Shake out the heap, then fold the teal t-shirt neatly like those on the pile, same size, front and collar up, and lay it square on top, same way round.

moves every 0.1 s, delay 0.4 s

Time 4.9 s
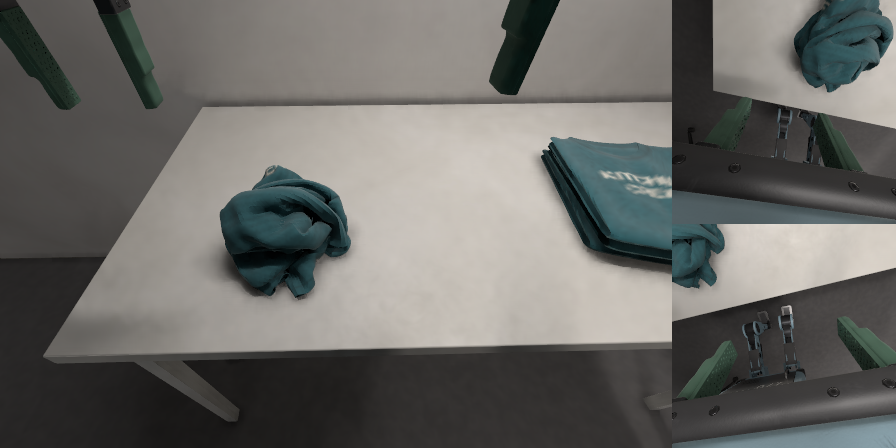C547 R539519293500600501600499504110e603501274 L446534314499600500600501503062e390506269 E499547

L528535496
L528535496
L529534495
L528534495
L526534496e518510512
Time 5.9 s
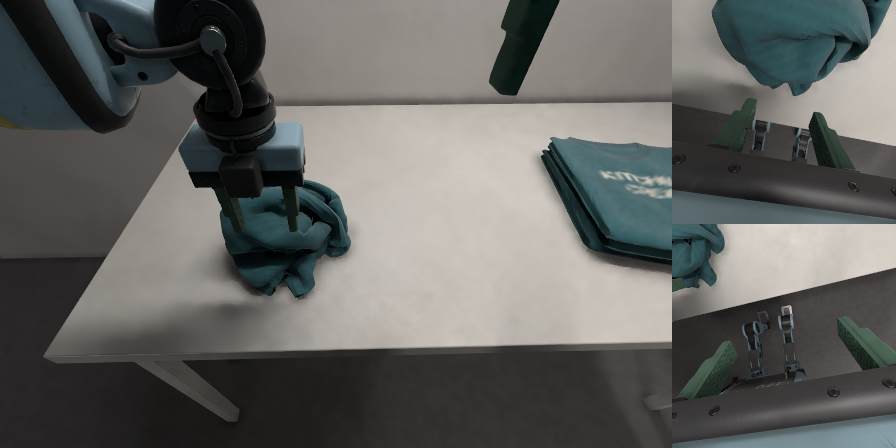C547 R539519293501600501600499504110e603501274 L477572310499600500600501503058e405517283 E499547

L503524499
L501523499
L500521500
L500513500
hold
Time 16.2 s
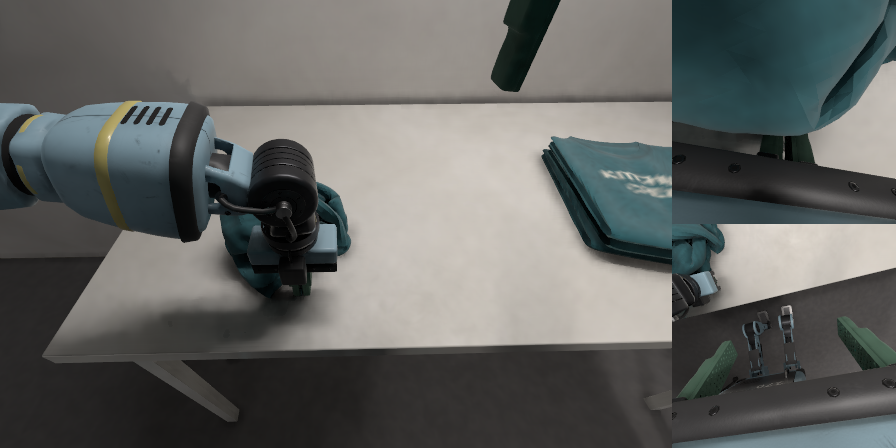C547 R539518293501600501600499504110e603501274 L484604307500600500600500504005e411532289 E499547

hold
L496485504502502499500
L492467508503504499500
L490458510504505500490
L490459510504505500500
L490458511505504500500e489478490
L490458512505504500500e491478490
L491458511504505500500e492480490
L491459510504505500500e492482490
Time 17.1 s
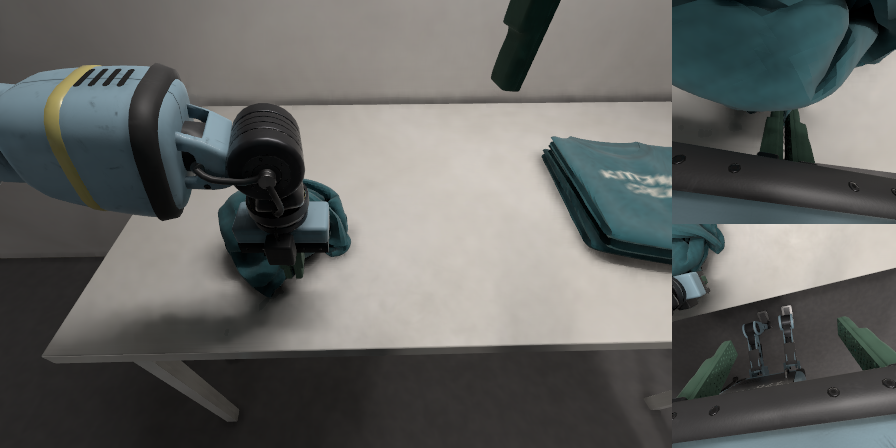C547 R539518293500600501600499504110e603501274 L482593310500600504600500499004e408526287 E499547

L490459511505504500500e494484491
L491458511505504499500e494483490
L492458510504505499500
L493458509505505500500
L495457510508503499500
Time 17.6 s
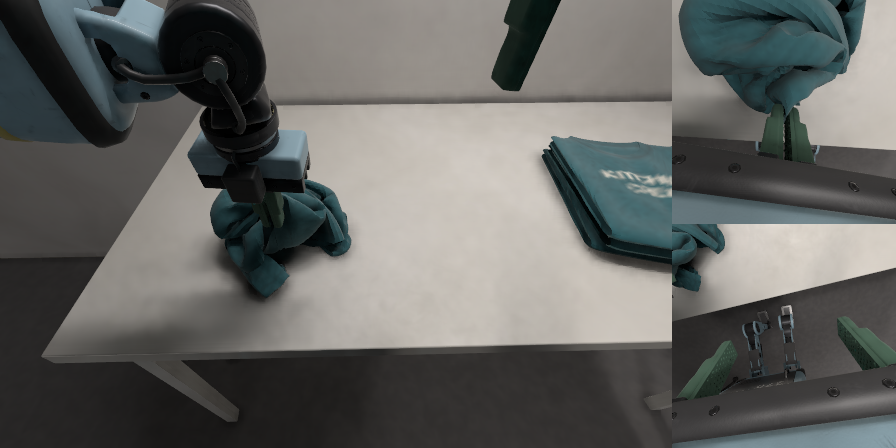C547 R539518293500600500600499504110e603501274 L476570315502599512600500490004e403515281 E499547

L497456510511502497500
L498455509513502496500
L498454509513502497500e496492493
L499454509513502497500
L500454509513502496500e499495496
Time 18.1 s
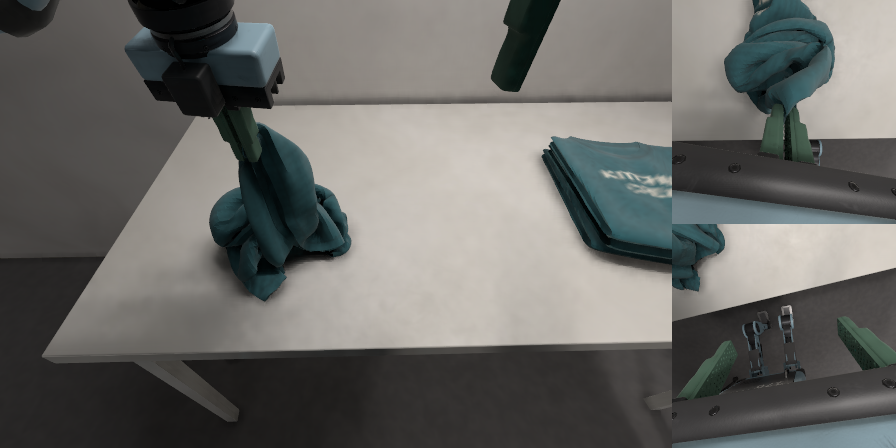C547 R539518293501600501600499504110e603501274 L472547321504597522599499483004e400507276 E499547

L500453509513502496500e501496498
L499454509513502496500
L500453508514502497500
L500453508514502497500e504494498
L500453508513502496500e505496500
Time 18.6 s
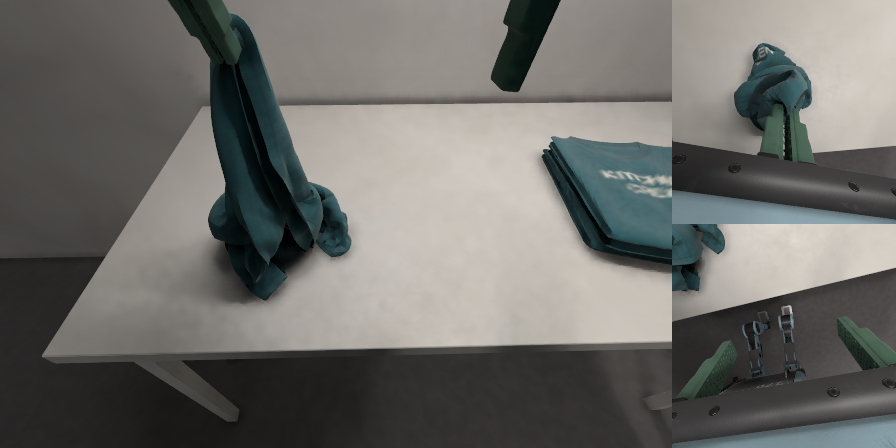C547 R539518293500600500600499504110e603501274 L472522325512589544598498478004e399502273 E499547

L500454509513502496500e505493498
L500452508513503496500e507494500
L500452507513503496500e508494500
L499452507514502496500e507492498
L500451507514502497500e510494500
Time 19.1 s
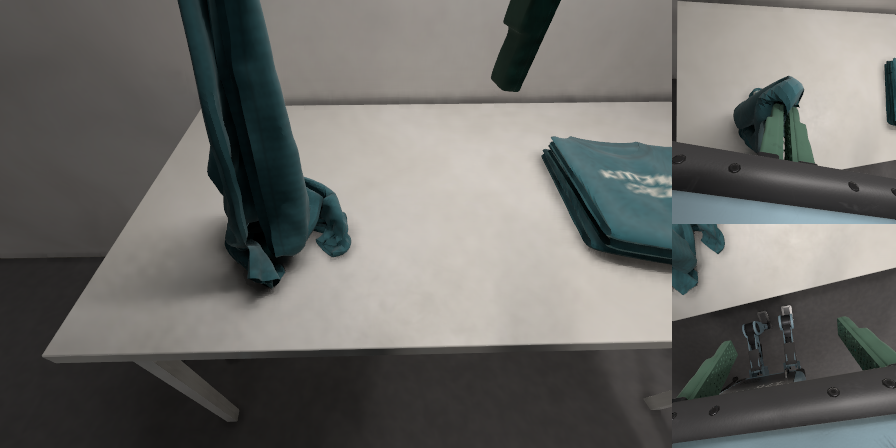C547 R539518293501600501600499504110e603501274 L471497330519575563597497474004e400499271 E499547

L500452507513502497500e511493500
L500453507513502496500e509491497
L499451507514502496500e511492498
L499451506514502496500e514493500
L499452507514502496500e514491498
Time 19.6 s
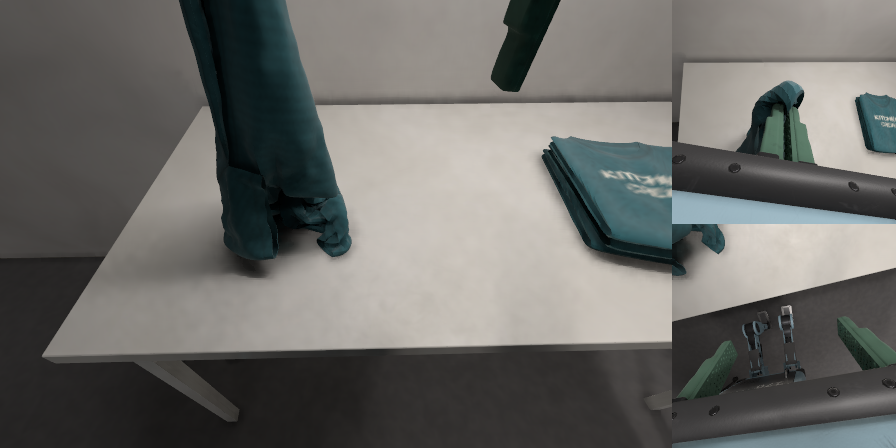C547 R539518293501600501600499504110e603501274 L471471334527556578595498469004e405495271 E499547

L500455506513501496500
L500472503508501498500
L499490501
hold
hold
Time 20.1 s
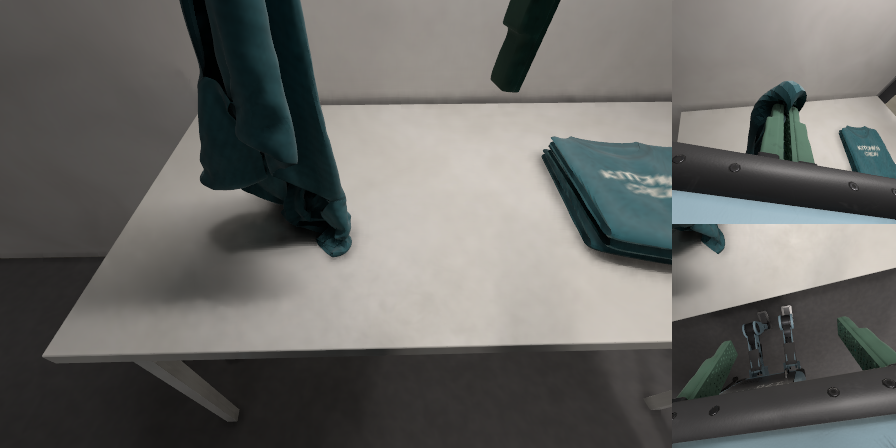C547 R539518293501600501600499504110e603501274 L471445337533534588594499465004e412490270 E499547

hold
hold
R500498500 L501498499
R500494499e501491496 L500494499501500500500e499494498
R500489499e501485494 L500488498e498488496
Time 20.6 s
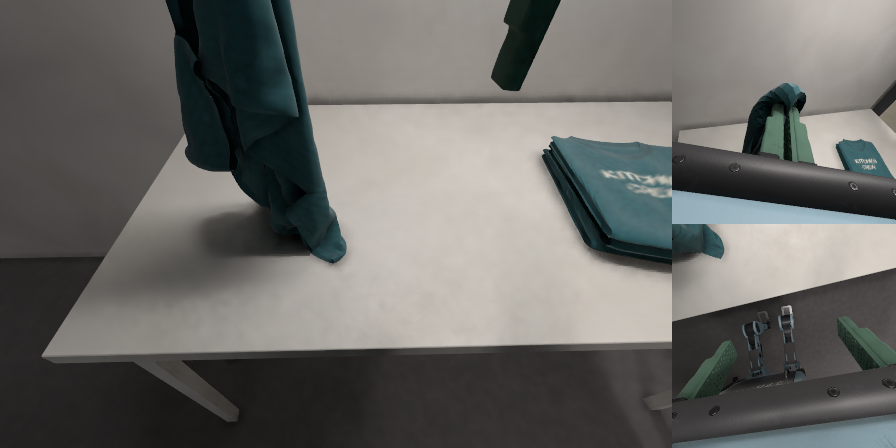C547 R539518293501600501600499504110e603501274 L471438338535527590593500464004e414488269 E499547

R500483499e501482495 L500482497e498482495
R500479499e499480497 L500478498e501478494
R500475499501500500500e498477496 L501474499e504475493
R500474500e498477496 L500473499501500500500e505475493
R500476500e498478497 L500475498e503477494
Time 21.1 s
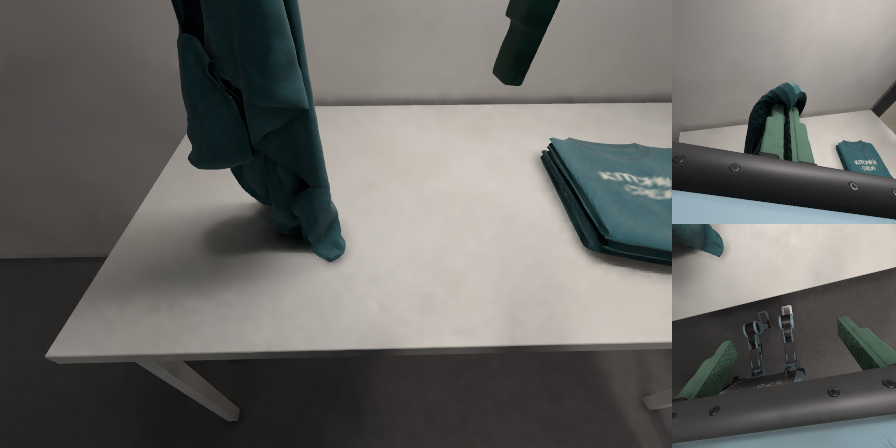C547 R539518294500600501600500504110e603500273 L471437338534527590593501464004e414487268 E499547

R500480499e499481497 L500480499e500480496
R500481500e500480497 L500480499e500480496
R500479500e499479497 L500478499e501478496
R500477499e499478496 L500476498e501477495
R500477499501500500500e499478496 L500476498501500500500e500477494
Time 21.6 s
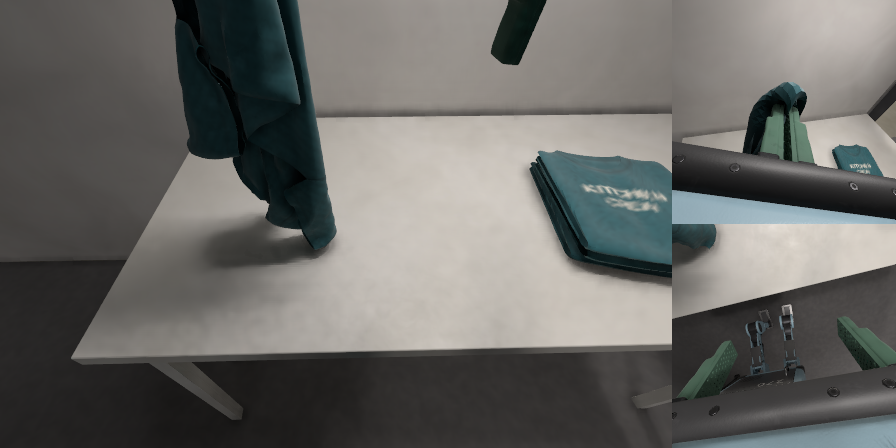C547 R539516296500600501600500504110e602499274 L471435340534526590593501464004e416485268 E499547

R500479499e499479496 L500478498e499478494
R500479499e499479496 L499479499e500478494
R500478499e499478495 L500478499e501477494
R500478499e499477495 L501477498e501476493
R500478499501500500500e499477494 L501477498e501476492
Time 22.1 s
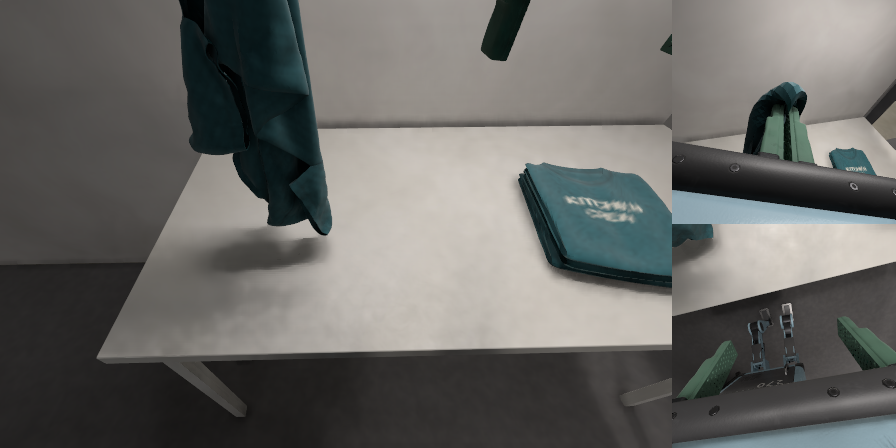C547 R538516300500600502600500504110e601500276 L471435344535526590593501464004e417486269 E499547

R500479500e498478493 L500478498501500500500e501476491
R500480500e497480493 L500480499e502478491
R500482500e497481493 L499482501e503480491
R500483500e497481492 L500483501e505480490
R500486501499500500500e496484492 L500487503499500500500e507483491
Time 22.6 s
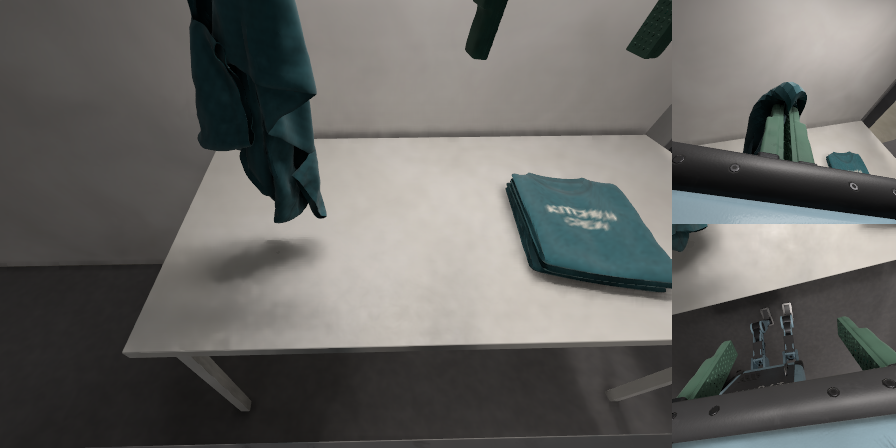C547 R538518307500600503600500504110e601502281 L471437350535525590593501464004e417487273 E499547

R501490503e496486491 L500492505e507485492
R500495504499500500500e496488491 L500496507499500500500e505489492
R500502504 L499504509
R500505503 L499508508
R500501501500500500500
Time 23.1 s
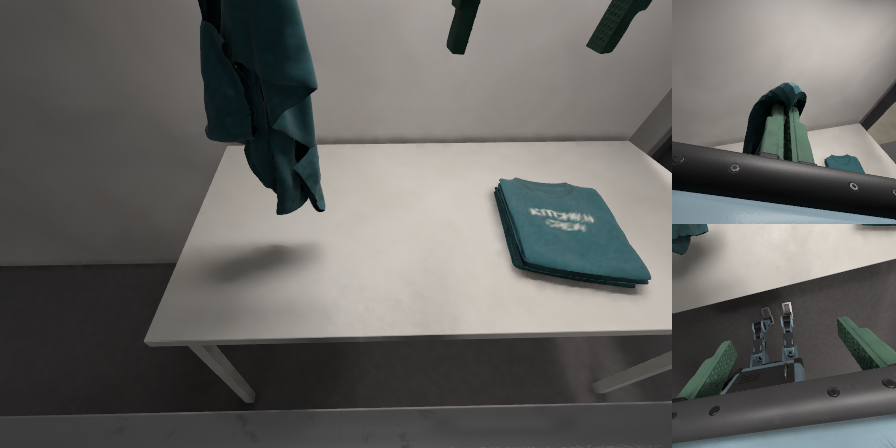C547 R538521317500600502600500504110e598504287 L470439361534526590593501464004e419488278 E499547

hold
R500496497
L501497497500500500500 E501498
L500499500 E504483
E511455
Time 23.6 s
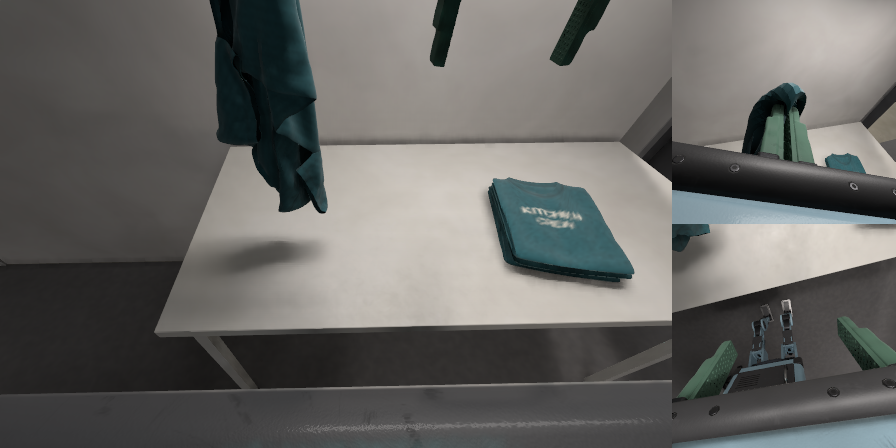C547 R538526325501600500600499504110e597506291 L470446371534527590593500464004e420490283 E499547

E519425
E523407
E522412
E516438
hold
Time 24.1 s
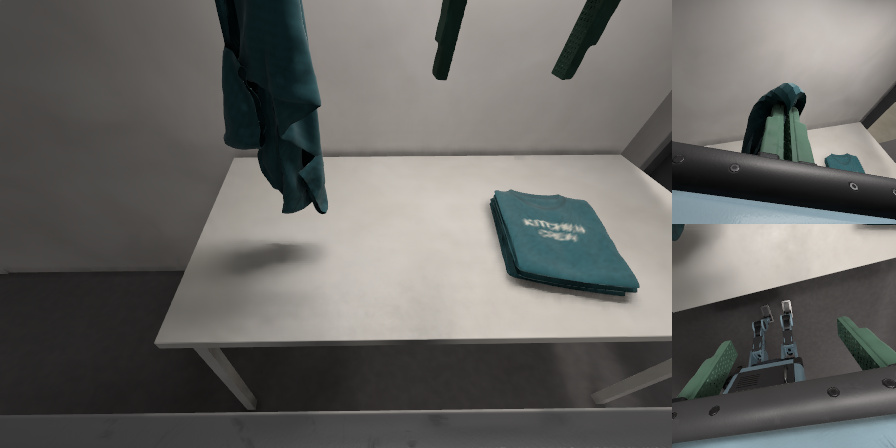C544 R539526324500600501600500502110e598507289 L472446370536527589593500463004e422491283 E500543

hold
hold
hold
hold
hold
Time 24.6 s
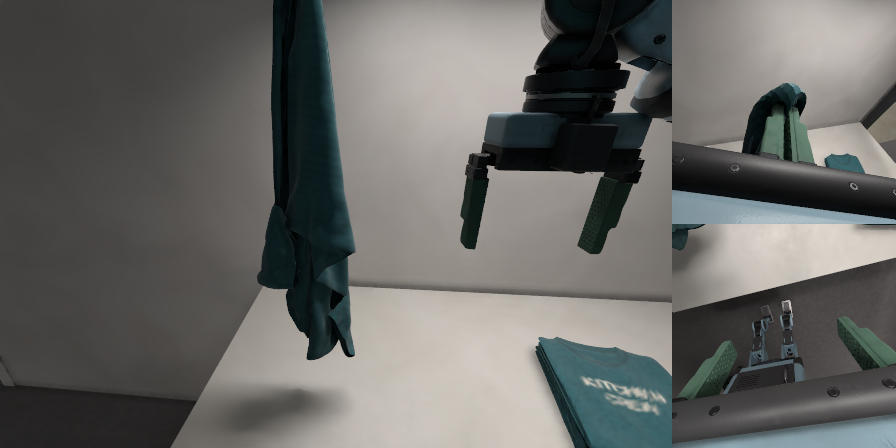C521 R549535317501600501600500492110e604517276 L487455370545527585588500453004e428501289 E506521

hold
hold
hold
hold
hold
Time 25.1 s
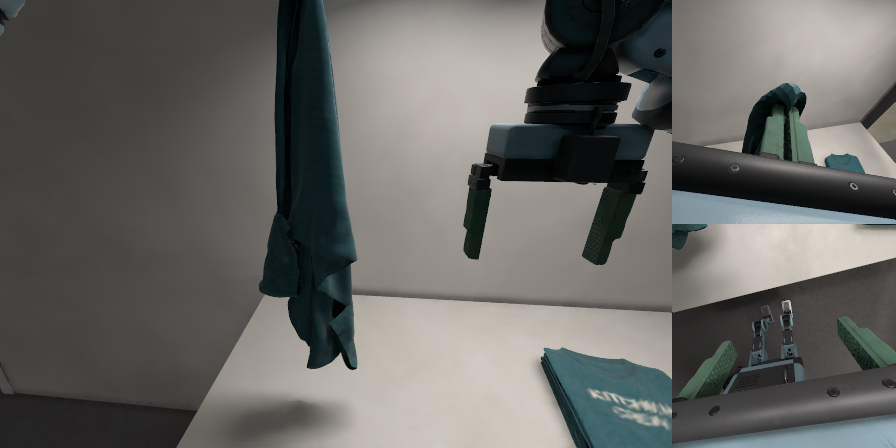C520 R549536317501600501600500491110e604517276 L488455370545527585588500453004e428501290 E506520

hold
hold
hold
hold
hold
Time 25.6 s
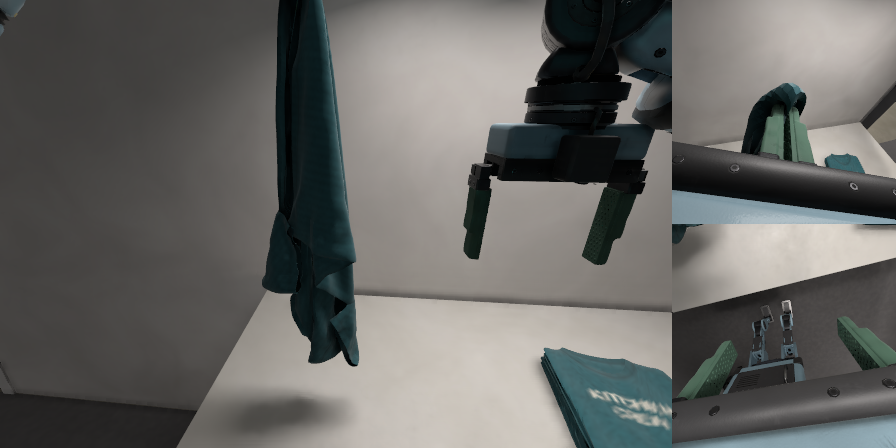C520 R549536317501600501600500491110e604517276 L488455370545527585588500453004e428501290 E506520

hold
hold
hold
hold
hold
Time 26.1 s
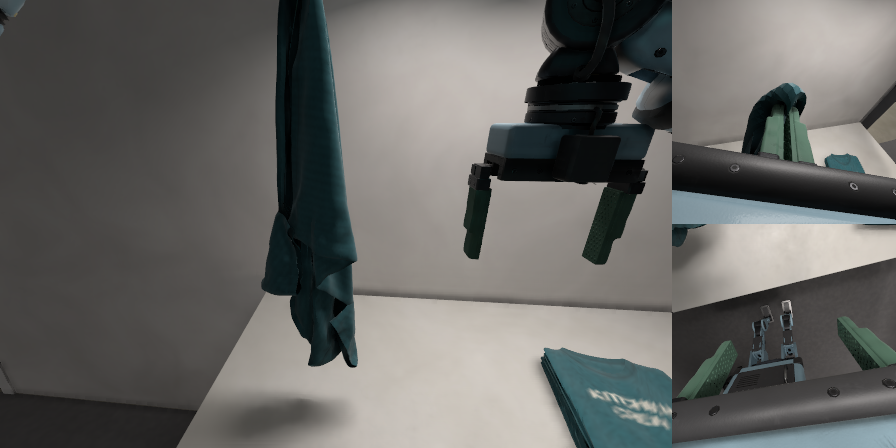C520 R549536317501600501600500491110e604517276 L488455370545527585588500453004e428501290 E506520

hold
hold
hold
hold
hold
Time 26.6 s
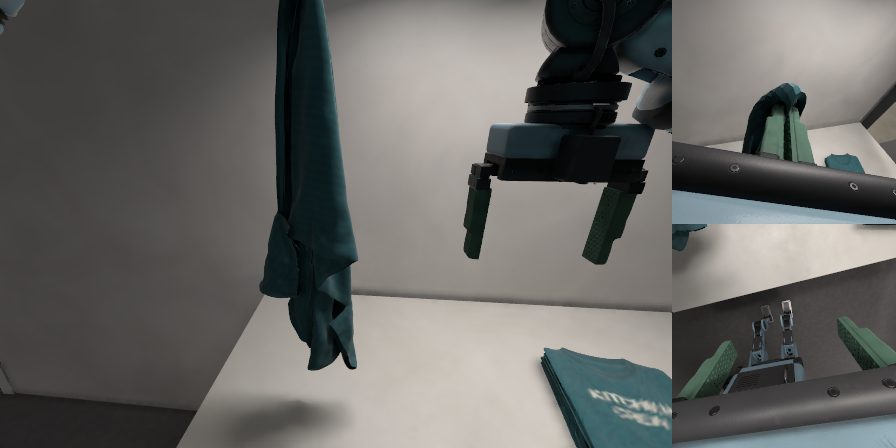C520 R549536317501600501600500491110e604517276 L488455370545527585588500453004e428501290 E506520

hold
hold
hold
hold
hold
hold
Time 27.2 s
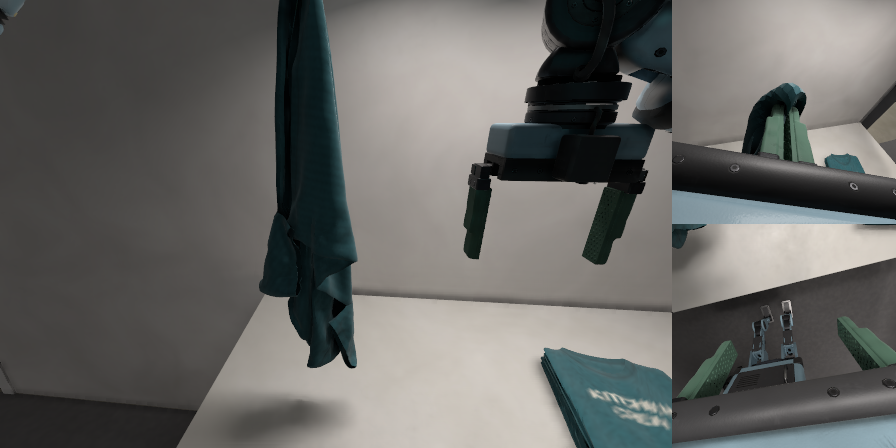C520 R549536317501600501600500491110e604517276 L488455370545527585588500453004e428501290 E506520

hold
hold
hold
L503519499
L506539499
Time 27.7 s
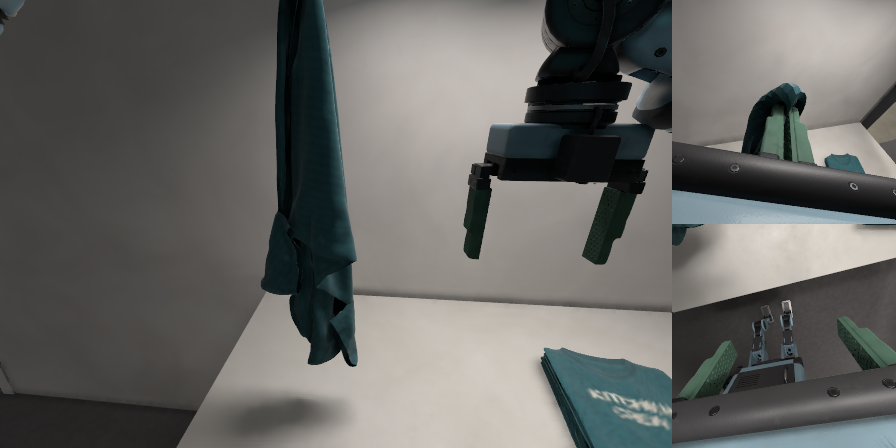C520 R549536317501600501600500491110e604517276 L488455370545527585588500453004e428501290 E506520

L506550500
L507548499
L508548498
L508548498500501500500
L505526499
L498487500
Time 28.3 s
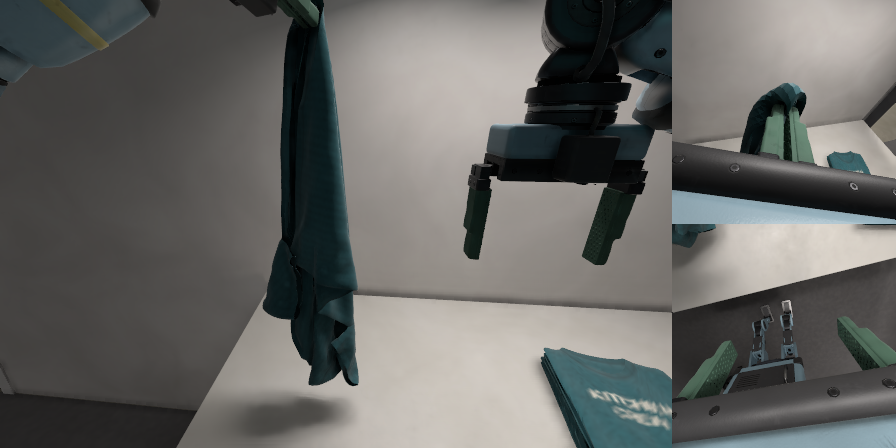C520 R549536317501600501600499491110e604517276 L490471370545527585588500453004e418508294 E506520

L494458500
L494451499
L494452500
L493452502
L492455502
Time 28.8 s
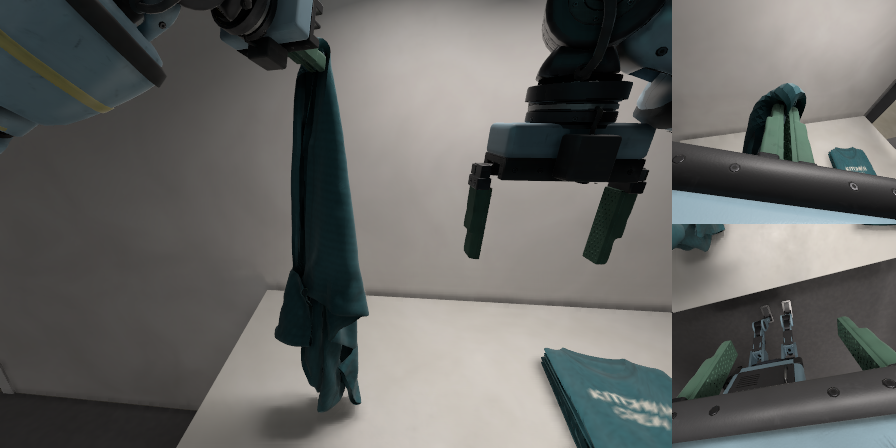C520 R549535317501600501600499491110e604517275 L492483369546527585588500453004e411516296 E506520

L495472500
L498493499
R500500500 L497518501
L493536502
L491546502
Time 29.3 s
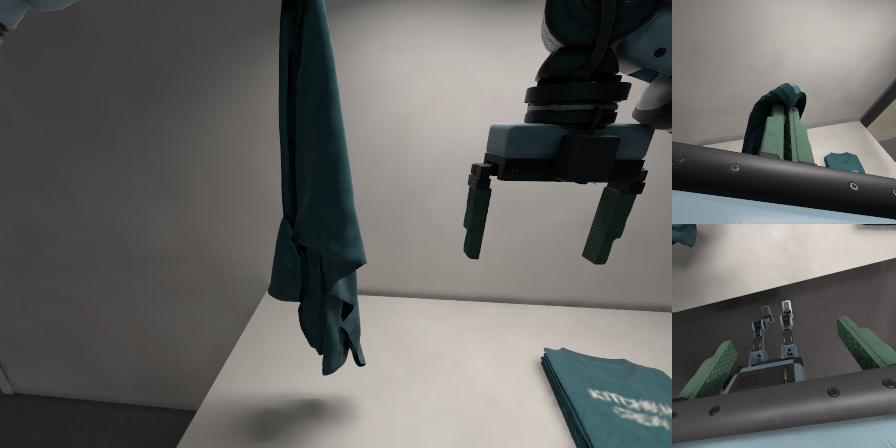C520 R549536317501600501600499491110e604517276 L488457370546527584588500452004e426502290 E506520

L493546500
L494545499
L495545499
L496535500
L500500500
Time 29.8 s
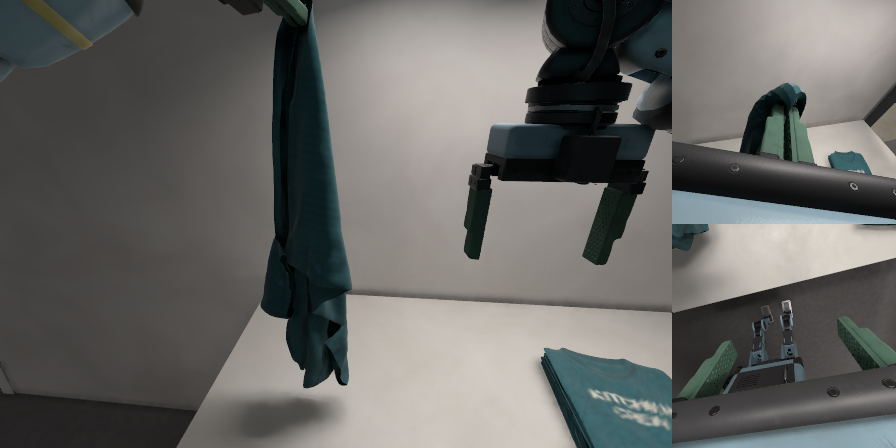C520 R549536317501600501600499491110e605517276 L486471370545526585588500453004e416509293 E506520

L504467500
L508453498
L508454499
L507453500
L506454500
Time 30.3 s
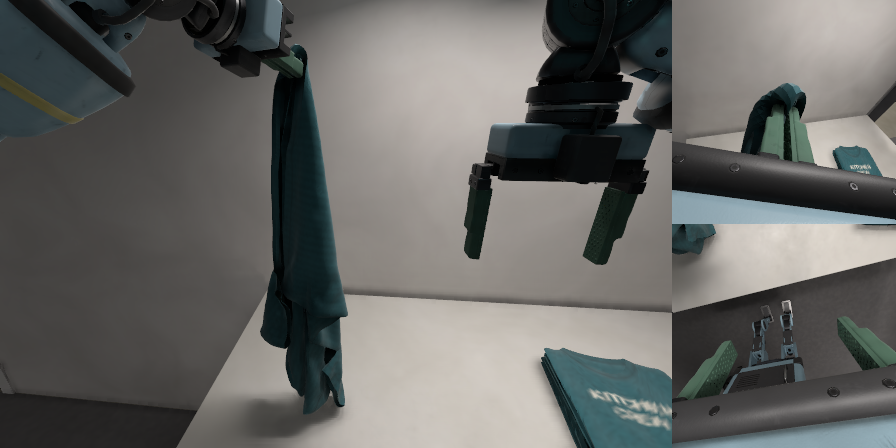C520 R549535317501600501600499491110e605517275 L484482370546527585588500452004e405519295 E506520

L505463500
L503481499
L502503500
L502527500
L504543500
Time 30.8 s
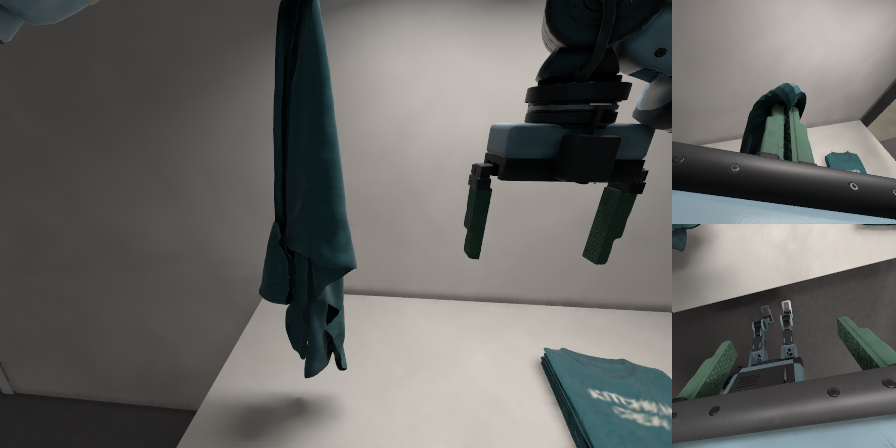C520 R549536317501600501600499491110e604517276 L488458370546527584588500452004e423504291 E506520

L506549500
L508548498
L508548498
L507543498
L502511500
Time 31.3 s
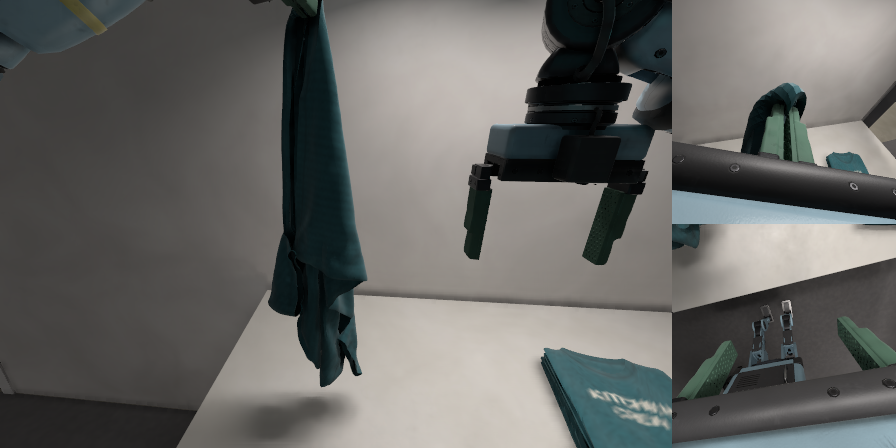C520 R549536317501600501600499491110e605517276 L490468370545526585588500453004e420507293 E506520

L496474501
L494452499
L494452500
L493452501
L492452502
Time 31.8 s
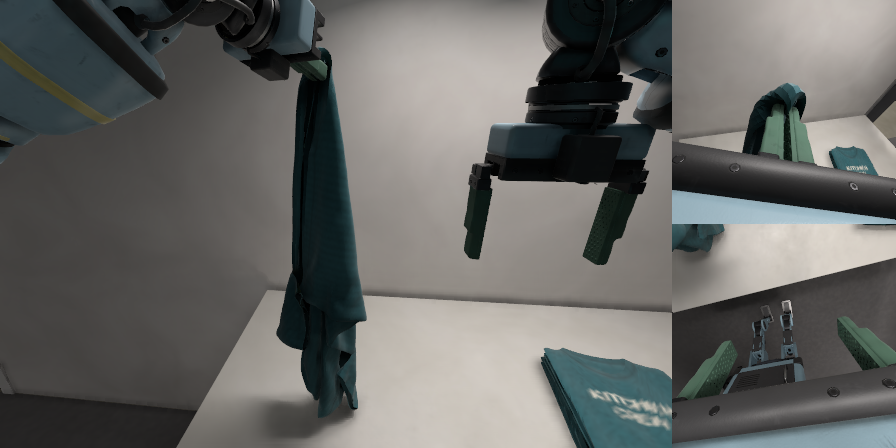C520 R549536317501600501600499491110e605517275 L492483369546527585588500453004e410517297 E506520

L493461501
L497480500
hold
hold
hold
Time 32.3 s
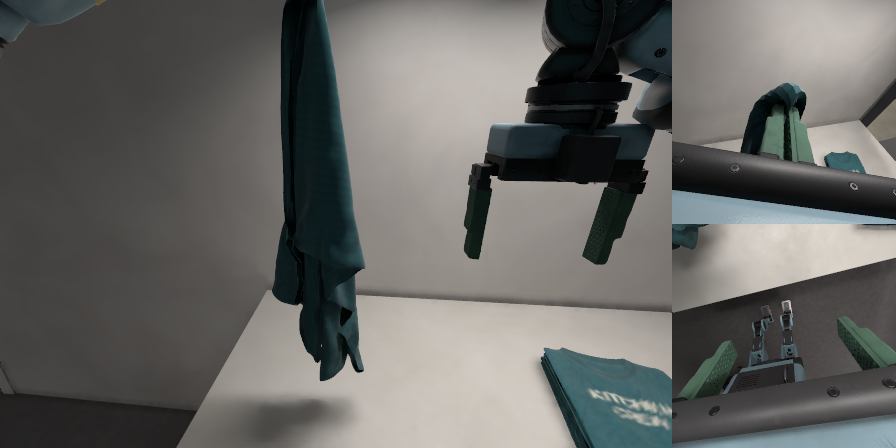C520 R549536317501600501600499491110e604517276 L488458370546527584588500452004e424504291 E506520

hold
hold
hold
hold
hold
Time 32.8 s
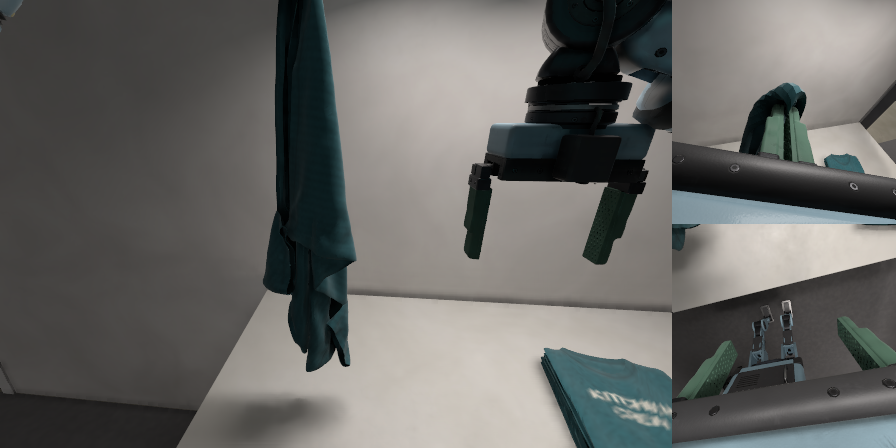C520 R549536317501600501600499491110e604517276 L488455370546527585588500452004e428501289 E506520

hold
hold
hold
hold
hold
